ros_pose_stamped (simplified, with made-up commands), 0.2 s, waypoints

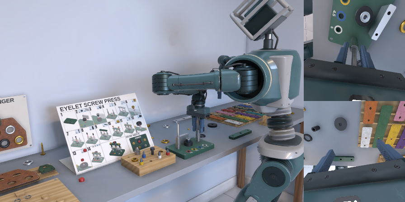R 352 -339 193, -1 -1 -100, 0 -100 1, 110. L 331 39 84, 0 0 -100, 99 -15 0, 30. Base. Camera -272 1241 540, 58 -78 -22, -81 -59 -3
right_pose: {position: {x: 0.3516, y: -0.3391, z: 0.1928}, orientation: {x: 1.000, y: 0.000, z: -0.005, w: 0.005}}
right_gripper: {position: 0.1100}
left_pose: {position: {x: 0.3309, y: 0.0394, z: 0.0840}, orientation: {x: 0.758, y: 0.653, z: 0.000, w: 0.001}}
left_gripper: {position: 0.0302}
base: {forward: 0.0000, left: 0.0000, turn_left: 0.000}

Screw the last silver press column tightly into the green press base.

right_pose: {position: {x: 0.3515, y: -0.3389, z: 0.1927}, orientation: {x: 1.000, y: 0.000, z: -0.005, w: 0.004}}
left_pose: {position: {x: 0.3308, y: 0.0394, z: 0.0840}, orientation: {x: 0.584, y: 0.811, z: 0.000, w: 0.001}}
